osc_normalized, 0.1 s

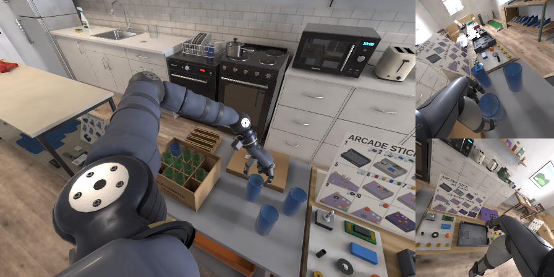R 451 -217 1270, 0 0 -100, 100 0 0, 96, tips 15 -12 123, 21 106 124, 4 106 125, -13 107 122, -28 104 102. L 475 276 926, -18 -11 -98, -52 85 0, 42, tips 15 -8 124, 15 -86 125, 7 -44 74, -10 -40 66, -21 -40 59. Base. Head 54 42. Camera 99 68 1474, 43 60 -67, 81 -58 0

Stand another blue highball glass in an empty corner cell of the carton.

[0.000, 0.000, 0.000, 0.000, 0.000, 0.000, -1.00, 0.000, 0.000, 0.000, 0.000, 0.000, 0.000, 0.000, 0.000, 0.000, 0.000, 0.000, 0.000, 0.000, 0.000, 0.000, 0.000, -0.001, -0.009, 0.000, 0.000, 0.000, 0.12, 0.000, 0.000, 0.000, 0.000, 0.000, 0.000, 0.000, 0.000, 0.000, 0.000, 0.000, 0.000, 0.000, 0.000, 0.000, 0.000, 0.000, 0.000, 0.000, 0.000]
